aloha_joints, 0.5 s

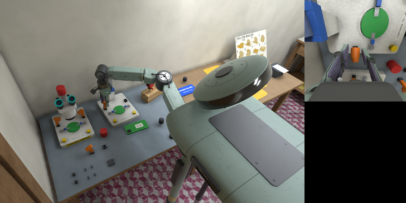R joints 16 104 -95 74 -75 89 -36, 795 220 85, 0 0 -100, -100 -6 0, 35. Torso joints 621. Base. Camera -162 492 1036, 60 -40 -69, -50 -86 6
[0.285, 1.823, -1.656, 1.297, -1.307, 1.557, -0.635, 0.29, 0.621, 0.000, 0.000, 0.000]

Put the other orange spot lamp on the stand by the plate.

[0.279, 1.859, -1.629, 1.274, -1.281, 1.598, -0.644, 0.29, 0.621, 0.000, 0.000, 0.000]
